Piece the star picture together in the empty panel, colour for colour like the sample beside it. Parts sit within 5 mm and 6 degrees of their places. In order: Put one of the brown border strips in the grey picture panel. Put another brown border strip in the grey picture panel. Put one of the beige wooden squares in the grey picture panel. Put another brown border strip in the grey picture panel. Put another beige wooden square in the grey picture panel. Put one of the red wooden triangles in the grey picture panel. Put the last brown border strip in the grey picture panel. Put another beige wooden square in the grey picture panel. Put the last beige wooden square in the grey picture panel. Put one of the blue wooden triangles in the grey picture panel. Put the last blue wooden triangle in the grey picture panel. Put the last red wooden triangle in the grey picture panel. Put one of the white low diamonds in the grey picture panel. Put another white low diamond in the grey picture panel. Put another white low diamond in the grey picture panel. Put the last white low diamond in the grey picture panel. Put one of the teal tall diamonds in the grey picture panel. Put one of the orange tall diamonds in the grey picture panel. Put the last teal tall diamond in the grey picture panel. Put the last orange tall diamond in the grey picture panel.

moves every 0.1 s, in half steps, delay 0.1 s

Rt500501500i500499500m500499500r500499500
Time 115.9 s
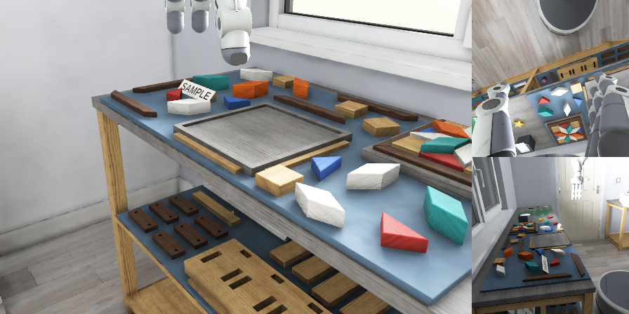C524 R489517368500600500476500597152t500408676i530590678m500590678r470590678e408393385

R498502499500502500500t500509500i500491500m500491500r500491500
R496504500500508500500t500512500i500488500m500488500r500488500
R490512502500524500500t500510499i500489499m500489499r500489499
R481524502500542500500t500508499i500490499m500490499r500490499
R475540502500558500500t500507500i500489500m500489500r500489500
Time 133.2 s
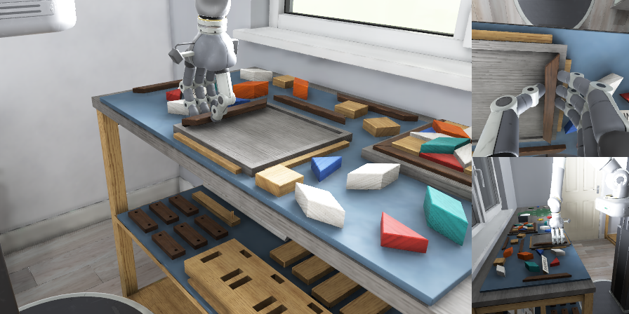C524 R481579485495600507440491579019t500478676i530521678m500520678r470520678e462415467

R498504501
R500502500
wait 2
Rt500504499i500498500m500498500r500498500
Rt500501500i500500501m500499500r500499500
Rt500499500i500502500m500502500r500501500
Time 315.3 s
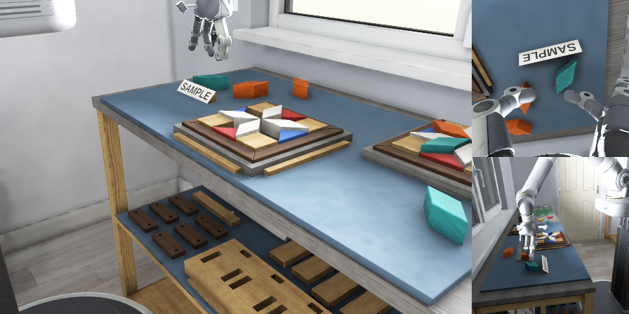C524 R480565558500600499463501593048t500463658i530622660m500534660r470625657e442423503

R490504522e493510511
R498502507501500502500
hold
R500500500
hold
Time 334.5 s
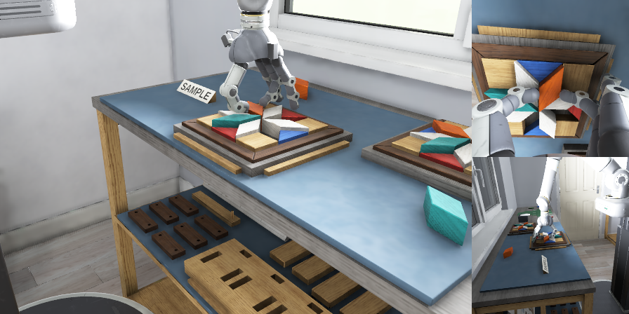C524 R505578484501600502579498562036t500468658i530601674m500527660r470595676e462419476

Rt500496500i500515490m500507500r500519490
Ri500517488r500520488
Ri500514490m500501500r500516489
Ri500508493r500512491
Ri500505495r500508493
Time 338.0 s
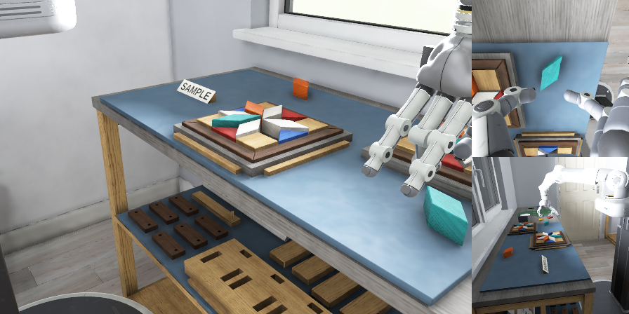C524 R569566387499600500415500447048t500463658i530625657m500535661r470624657e493468444

R505500493499506498500
R502500499
R502500499
hold
hold
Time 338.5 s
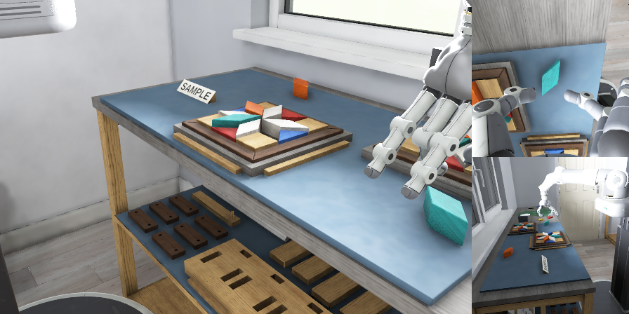C524 R570566385500600500413500451048t500463658i530625657m500535661r470624657e493470441

hold
hold
R498506501
R500514500
R500530500500502500500
R499542498
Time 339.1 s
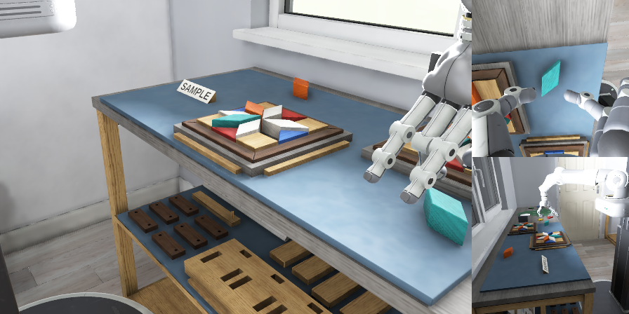C524 R570568385500600500413500451048t500463658i530625657m500535661r470624657e493471441

R500546500
R500544500
R498536501
R498526501
R500514500
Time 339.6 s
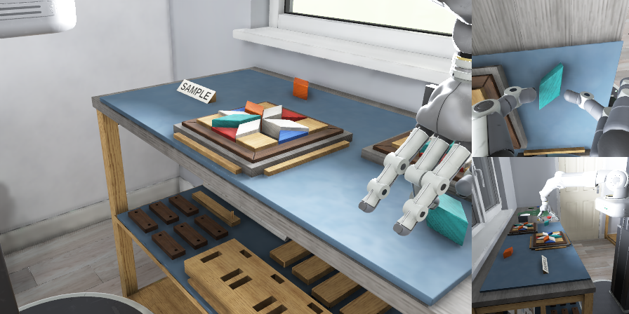C524 R570580385500600500413500452048t500463658i530625657m500535661r470624657e494478439

R500506500
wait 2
R500500500
hold
Rt500503500m500496500
Rt500504500m500495500
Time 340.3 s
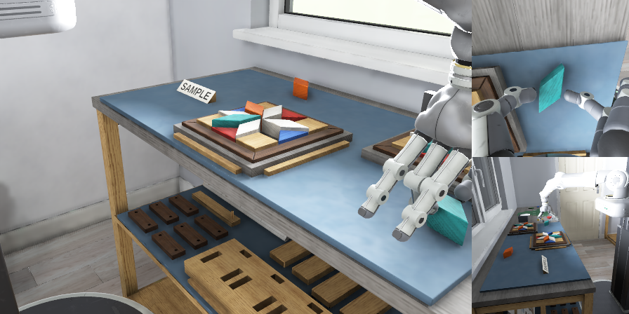C524 R570581385500600500413500452048t500464658i530625657m500535661r470624657e494479439

hold
Rt500505500m500495500
Rt500506500m500495500
Rm500495500
Rt500499500m500499499
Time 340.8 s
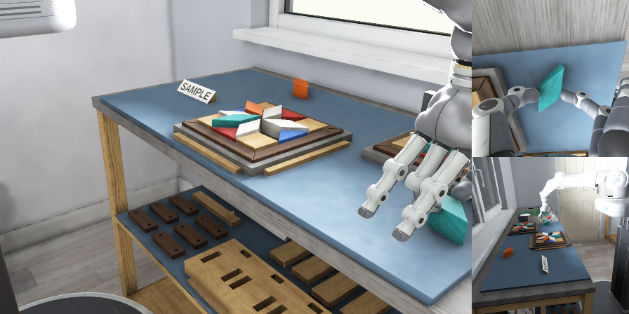C524 R570581385500600500413500452034t500470658i530625657m500528661r470624657e494479439

Rt500500499i500498502m500496498r500498502
R499498498t500502498i500493506m500494497r500495504
R500490500m500495498r500493506
R500474503t500503499i500493506r500493506
R495448509500496500500t500504499i500493506m500495499r500492506
R490428522500488500500i500493505m500494499r500492506
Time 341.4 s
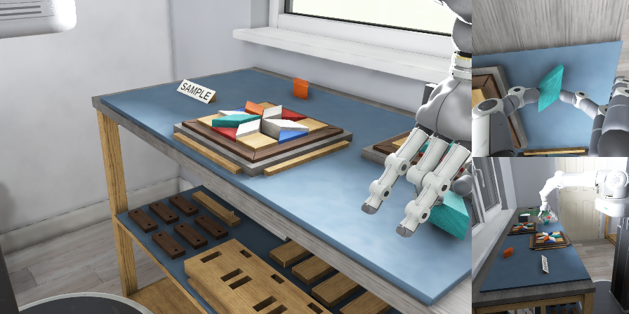C524 R570577385500600500413500451033t500470658i530617664m500526659r470617663e494477439

R474430550500472500500t500505498i500495504m500493498r500492505
R459446579500458500500i500495503r500492505e479422590
R447464599500448503500i500494504r500492505
R442478609500442503500r500492505
R439486611500438503500t500505498i500495503r500492504
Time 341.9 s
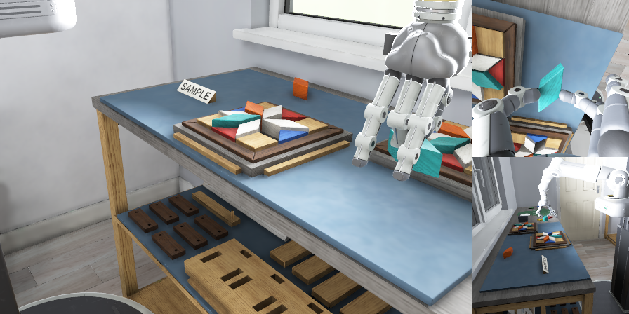C524 R560563404501600500435501424032t500470658i530607670m500526660r470604671e489458458

R439490611498438501500r500493503
R442492611498440501500
R442496611500440503500i500497501r500497502
R441500610500440503500
R441504610500440503500i500497501r500498501
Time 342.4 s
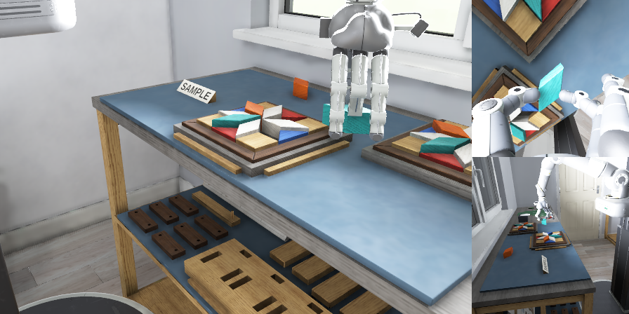C524 R544561434501600500488500401032t500470658i530602673m500526660r470596676e475438477

R441506610501440502500i500495502
R442510609501442502500
R446512603500444503500i500495502
R449514595500448503500e460482533
R458514577500458500500
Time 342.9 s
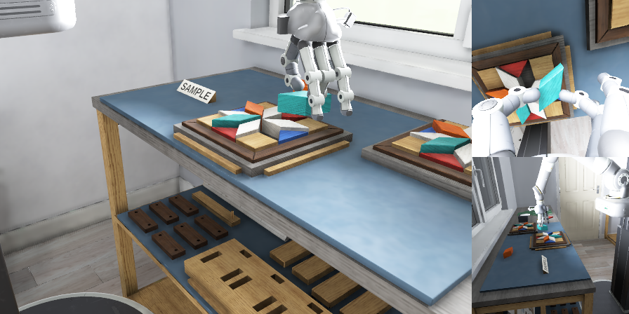C524 R528563463500600500542500409032t500470658i530596676m500526660r470594676e461427488

R470510557500468500500
R483506533501482502500
R493506516501492502500
R498504504
R498504501
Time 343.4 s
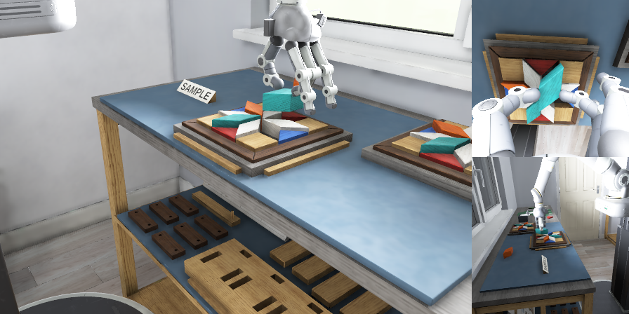C524 R522566474500600500561500421032t500470658i530594676m500526660r470594676e456425492

hold
hold
hold
R500506500499500498500
R500514500496500498500
R498516501
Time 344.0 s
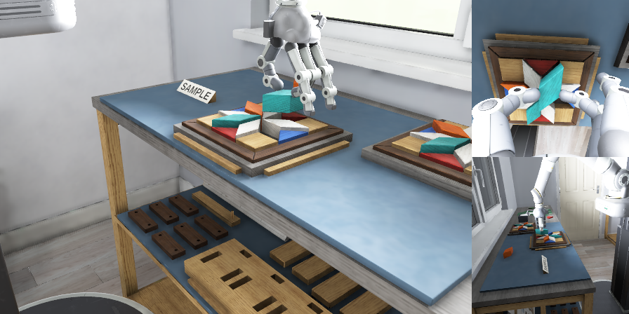C524 R522567474501600499561499420032t500470658i530594676m500526660r470594676e456426493

R498514501
R500514500
R500516500
R500518500
R500516500
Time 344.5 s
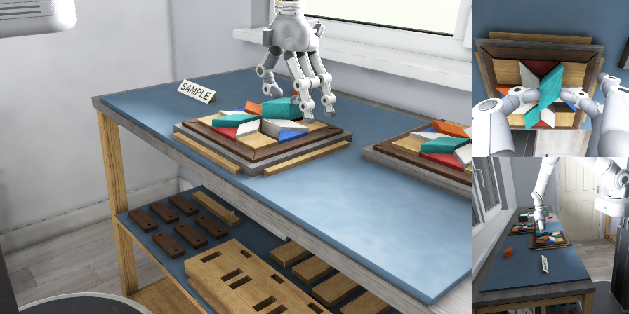C524 R522571475501600498560498420032t500470658i530594676m500526660r470594676e458428494

R502516499
R500516500
R500516500
R500514500
R500510500
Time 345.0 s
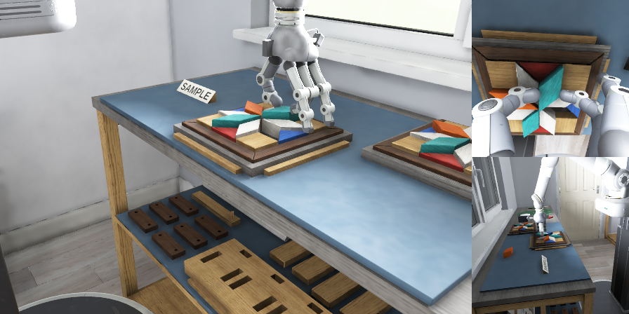C524 R522576474501600498560498420032t500470658i530594676m500526660r470594676e460431494

R500508500
hold
R500502500
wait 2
Rt500503499m500496499
Rt500499500m500499500
Rt500498500m500502500
Rt500497500m500503500
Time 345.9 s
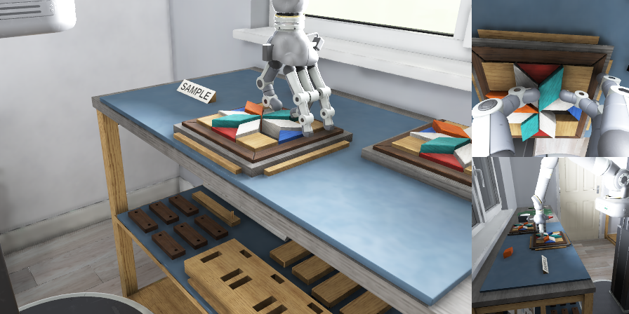C524 R522578475501600498560498420033t500470658i530594676m500526660r470594676e461432494

Rt500496500m500505500
Rt500494501i500509496m500508500r500509496
Rt500495500i500519490r500519490
Rt500497500i500520488m500504500r500522486
Ri500516489r500518487
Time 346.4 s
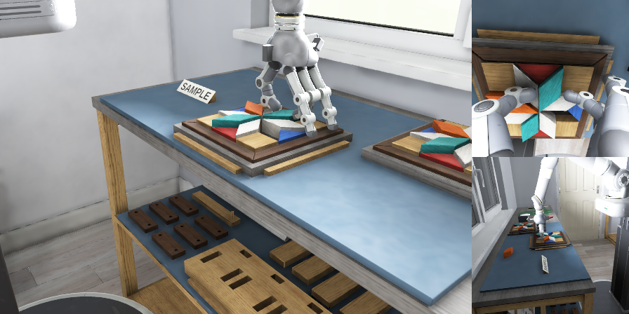C524 R522578475501600498560498420047t500464658i530608670m500534660r470608670e461433494

Ri500512491r500512491
Ri500509493r500507494
Rr500504497
Ri500502498
R500496500
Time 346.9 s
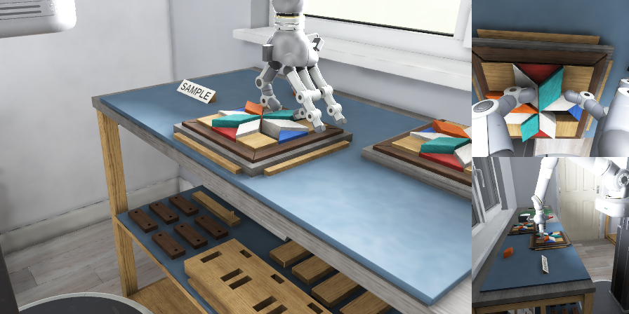C524 R522578475501600498560498420048t500463658i530624658m500535660r470624657e461433494

R500490500
R502480512500506500500i500503497
R507472530500518500500
R513468559500536500500
R521468587500554500500
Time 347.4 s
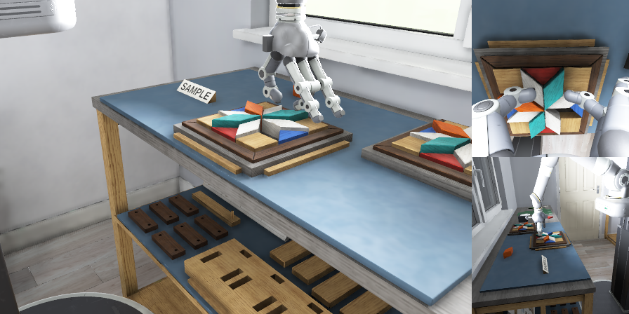C524 R523572481501600498548498412048t500463658i530622659m500535660r470625657e456432499

R528468607500566500500
R528472615501572502500
R528478617503572500500
R530482616502572499500
R530488616502572499500
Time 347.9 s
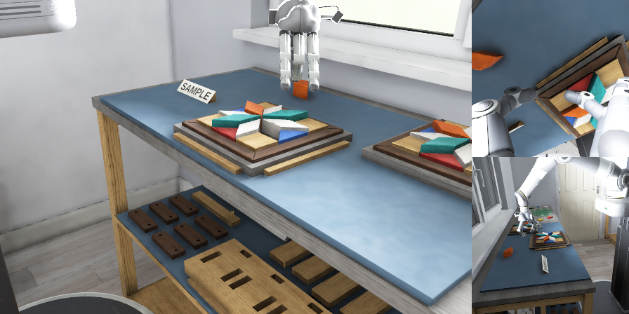C524 R530565509499600499490499401048t500463658i530622659m500535660r470625657e448441513

R528494617502572499500
R528500615502572499500
R529504609503568497500
R525508592503558497500
R520508570503546497500
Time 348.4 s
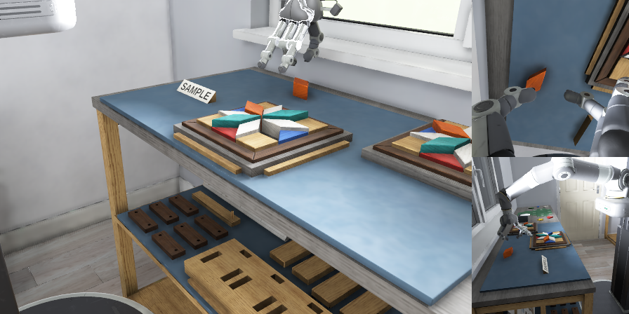C524 R538564540500600499430499428048t500463658i530622659m500535660r470624657e446461522

R513506544503530497500
R508504522503514500500
R505502506503506500500
R503500500
R500500500
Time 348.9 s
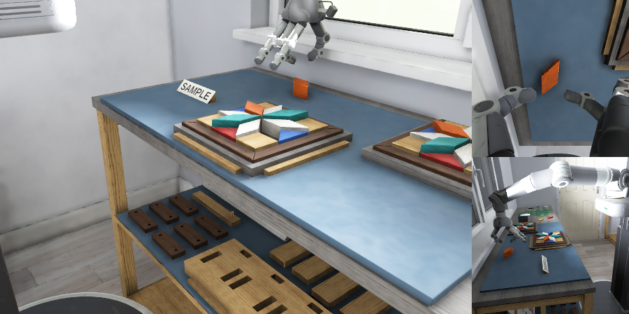C524 R540566549500600500417500444048t500463658i530622659m500535660r470624657e450469521

hold
hold
hold
R500506500
R500514500
R500528500
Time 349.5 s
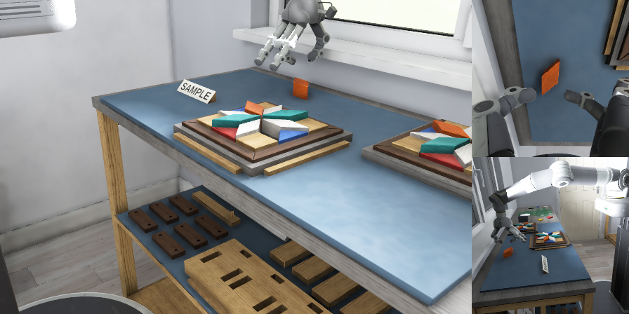C524 R540567549500600500417500443048t500463658i530622659m500535660r470624657e449469522

R500542500
R500548497
R502544499e501534502
R500536500e503526500
R498526501e500516500
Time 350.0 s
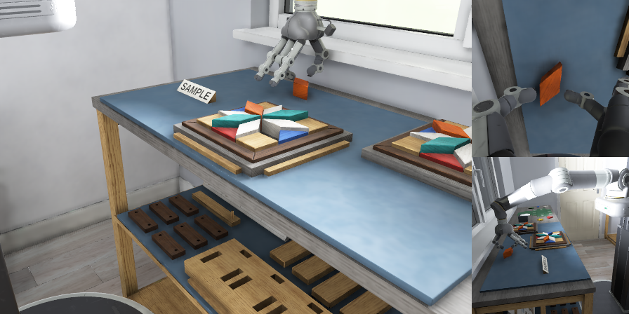C524 R540579549500600500417500444048t500463658i530622659m500535660r470624657e451477521

R502514499
R500506500
R500502500
hold
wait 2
Rt500504500i500502498m500495500
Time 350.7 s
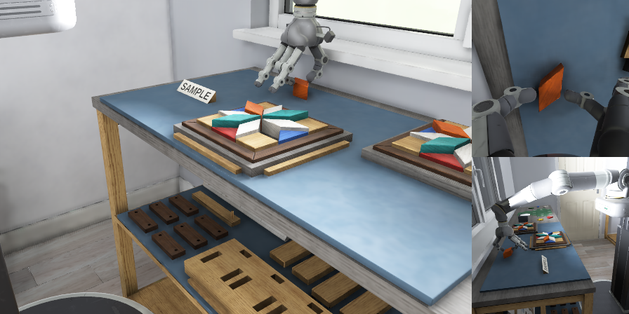C524 R540581549500600500417500444048t500463658i530622659m500535660r470624657e451479521

hold
Rt500504500m500495500
Rt500505500i500503497m500495500
Rt500506500m500495500
Rm500495500
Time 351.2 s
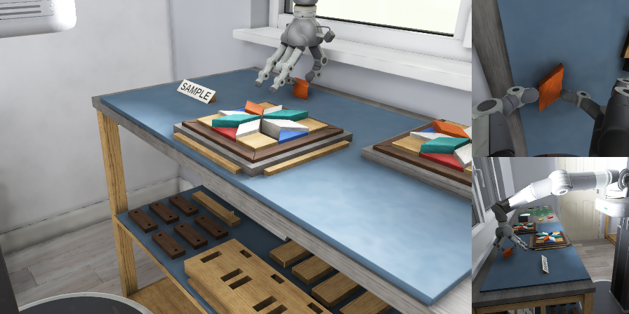C524 R540581549500600500417500444036t500468658i530621660m500528660r470624657e451479521

Rt500499500m500498500
Rt500500499i500503497m500497498
Rt500502498i500500499m500495497r500496503
Ri500498502r500494505
R500494500t500504499i500497502m500495499r500493506
R500484500i500498502r500492506
R499464496t500505498i500497502m500494498r500492506
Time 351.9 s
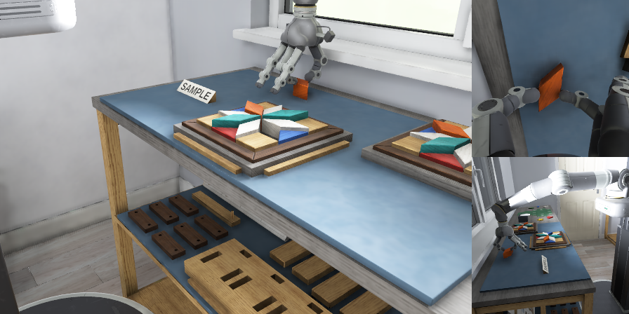C524 R540581549500600500417500444033t500469658i530616665m500525659r470619662e451479521

R497440487t500505498i500497502m500493497r500492506
R490430466i500496503m500492497r500492505
R480436439500498500500i500494504r500492505
R472454411
R467470395498498501500i500498501r500494503
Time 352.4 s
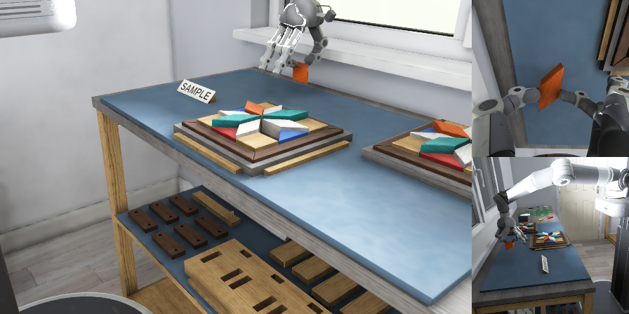C524 R538566541500600501418501443032t500470658i530610669m500525660r470606671e446465523

R466482388i500498501r500495503
R464488386i500497502r500495502e482452494
R463492385497498500500i500496502r500496502
R464494386
R464498386r500496501
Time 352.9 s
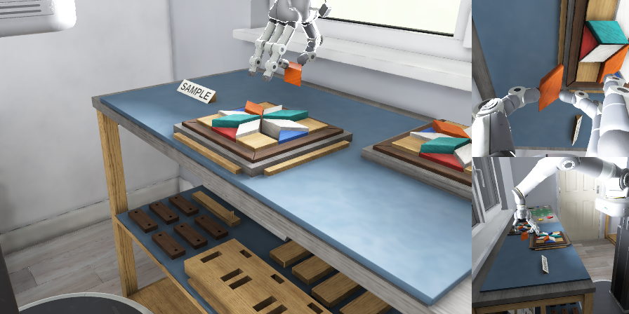C524 R528561511501600501419501442032t500470658i530604672m500525660r470598675e439449522

R464502386497498503500i500497501r500497501
R466506388i500496502r500498501
R466508388
R465512391i500496502
R467514395500498500500
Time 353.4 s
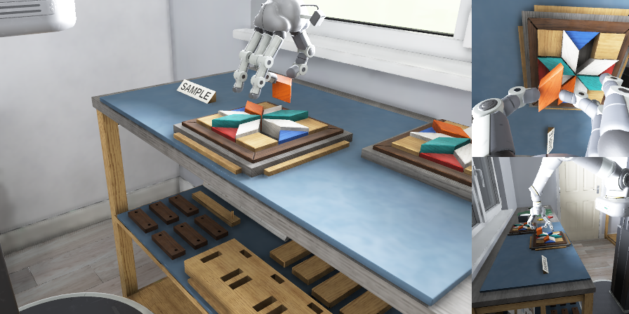C524 R519562481500600500420500440032t500470658i530599675m500525660r470595676e443439515

R472514411
R479510431e523498481
R487508456498500501500
R492506478
R496504493
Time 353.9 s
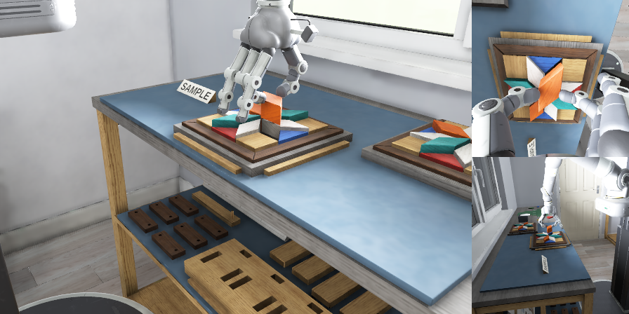C524 R512565459500600501420501440032t500470658i530596676m500525660r470595676e450436507

R499504498
R500504500
hold
hold
hold
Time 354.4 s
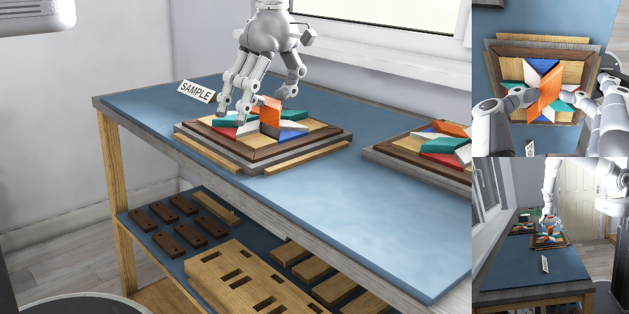C524 R511566458500600500420500440032t500470658i530596676m500525660r470595676e451436507

R500506500498500501500
R501514502497500503500
R501516502
R500514500
R499514498
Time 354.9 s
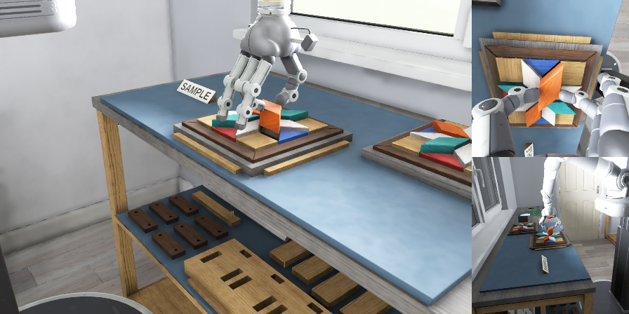C524 R512569458499600499420498440032t500470658i530596676m500525660r470595676e452439508

R499516498
R500518500
R500518500
R500516500
R500516500
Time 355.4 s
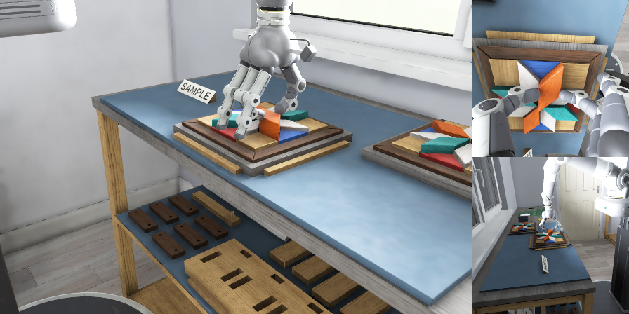C524 R511574458499600499420498440032t500470658i530596676m500525660r470595676e454442508

R500516500
R500514500
R500510500
R500508500
hold
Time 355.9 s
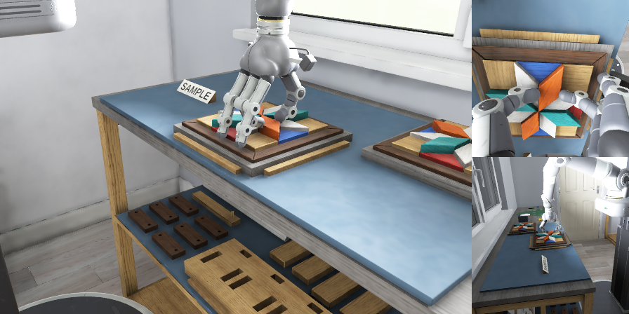C524 R511577458499600499420498440032t500470658i530596676m500525660r470595676e456444508

R502502499
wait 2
Rt500504498i500499500m500495498
Rt500501499m500498499
Rt500499500i500501500m500501500
Rt500497500i500501500m500502500
R500502500t500496500m500504500
Rt500495500m500505500
Rt500495500i500514492m500507500r500515492
Ri500517490r500519489
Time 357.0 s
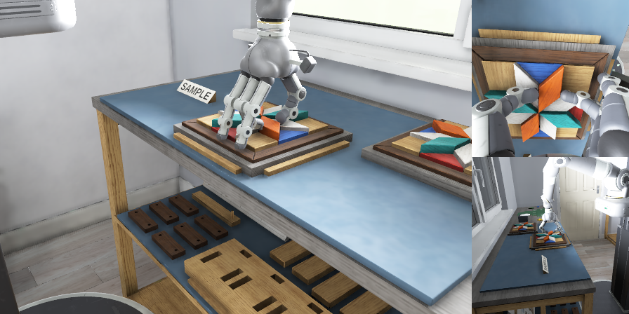C524 R512578458499600499420498440039t500466658i530597676m500529660r470595676e456445508

Rt500498500i500516490r500518489
Ri500514489r500515489
Ri500512491r500512491
Ri500509493
Rr500504496
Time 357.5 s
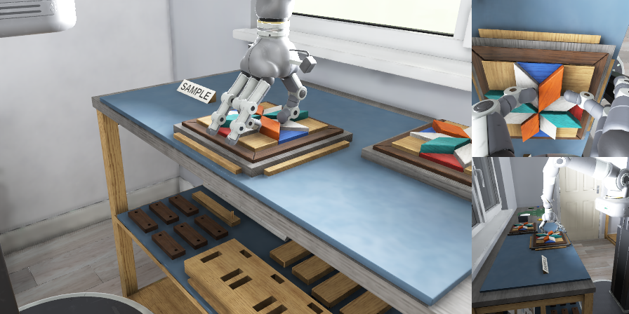C524 R512578458499600499420498440048t500463658i530620661m500534660r470620661e456445508

Ri500501499
R500494500r500502498
R499488498
R499478498i500503498
R500470500
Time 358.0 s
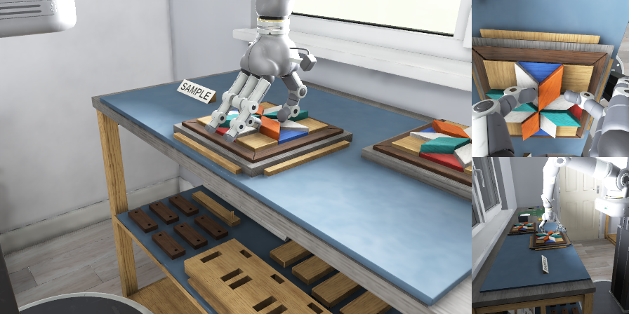C524 R512577458499600499420499440048t500463658i530622659m500534660r470622660e455444508

R501474502i500502498
R498486501
R500494500
hold
hold
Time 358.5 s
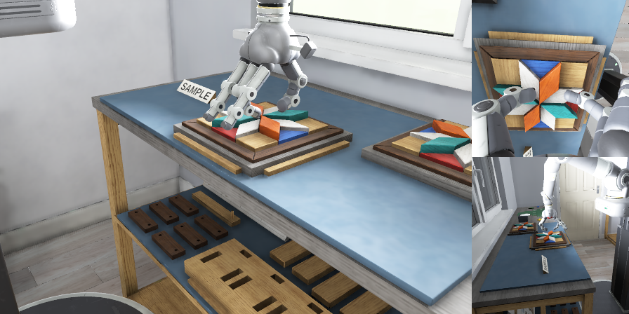C524 R512572458499600499420498440048t500463658i530625657m500534660r470623659e453440508

hold
R496490498t500497507m500509513
R489478493t500487517m500516518
R476450484t500479516m500523514
R461426475t500474510m500523506
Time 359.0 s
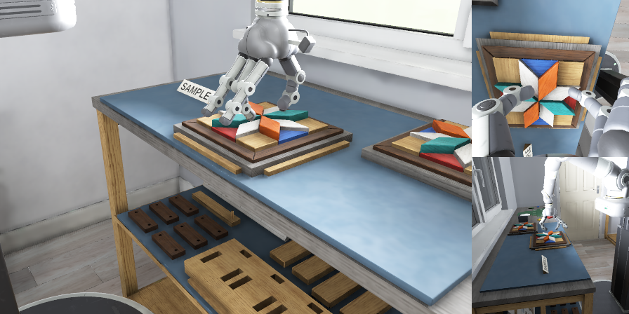C524 R510568457499600499420499440069t500455669i530625657m500548675r470623659e452438508

R451412470502500499500t500473503m500525501
R448412466t500474501m500526500
R449420467t500474499m500519500
R453434469m500514500
R461452475t500489499m500507500
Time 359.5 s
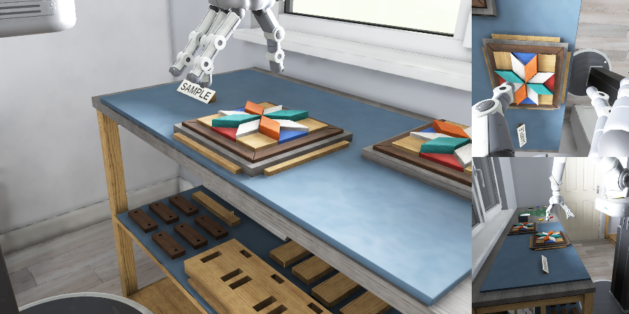C524 R497545449501600500420500440148t500414677i530625657m500585678r470623658e439419502

R472468482501500502500
R485484489t500499500
R495494494
R499498498
hold
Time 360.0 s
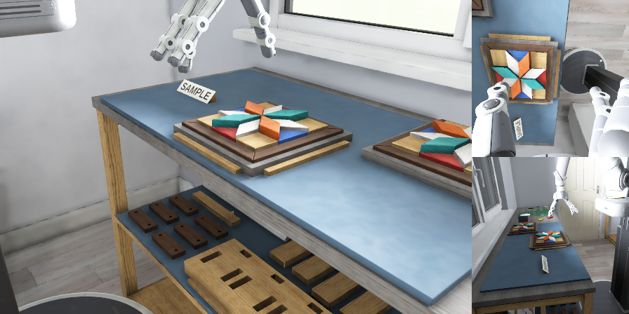C524 R492539445500600500420500440152t500407676i530625657m500591678r470623658e432412498

hold
R499500498
hold
hold
hold
hold
